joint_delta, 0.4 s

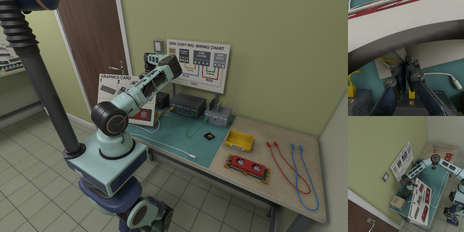R joints 15 72 76 79 -58 92 -135, 498 207 948, -27 -7 -96, -25 97 0, 2. Torso joints 381. Base. Camera -301 -499 1527, 70 45 -56, 53 -85 -2

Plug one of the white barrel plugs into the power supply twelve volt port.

R495503501488502504490498 B500500500
